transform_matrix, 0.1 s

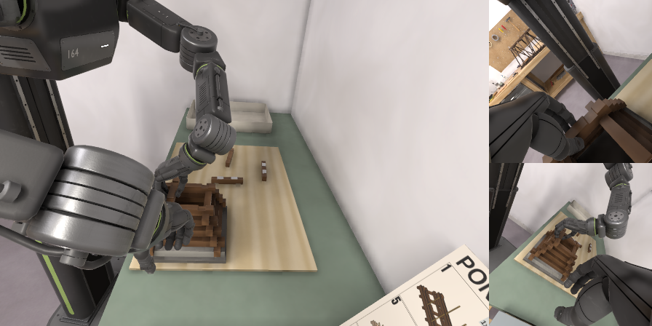R 425 -379 241, 0 0 -100, 0 100 0, 28, tips 13 19 105, 18 60 106, 3 59 105, -11 60 102, -23 61 92. L 347 -126 145, -4 1 -100, 100 6 -3, 13, tips 13 -27 105, 18 -53 105, 4 -52 105, -11 -50 102, -23 -48 92. Base. Camera 557 -619 556, -7 85 -52, 99 13 8
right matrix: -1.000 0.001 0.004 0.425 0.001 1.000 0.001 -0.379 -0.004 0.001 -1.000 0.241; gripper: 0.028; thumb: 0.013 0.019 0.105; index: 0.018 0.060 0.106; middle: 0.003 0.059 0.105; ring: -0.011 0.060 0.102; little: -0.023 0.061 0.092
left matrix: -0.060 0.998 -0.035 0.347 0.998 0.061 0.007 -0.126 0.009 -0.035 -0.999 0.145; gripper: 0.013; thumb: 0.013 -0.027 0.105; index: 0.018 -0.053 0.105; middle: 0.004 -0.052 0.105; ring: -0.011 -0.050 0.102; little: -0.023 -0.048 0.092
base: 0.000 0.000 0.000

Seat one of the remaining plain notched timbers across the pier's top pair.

right matrix: -1.000 -0.001 0.004 0.425 -0.001 1.000 0.001 -0.379 -0.004 0.001 -1.000 0.241; gripper: 0.027; thumb: 0.013 0.020 0.105; middle: 0.003 0.059 0.106
left matrix: -0.060 0.998 -0.034 0.347 0.998 0.061 0.007 -0.126 0.009 -0.034 -0.999 0.145; gripper: 0.015; thumb: 0.013 -0.025 0.105; index: 0.018 -0.055 0.105; middle: 0.004 -0.054 0.105; ring: -0.011 -0.052 0.102; little: -0.023 -0.050 0.092
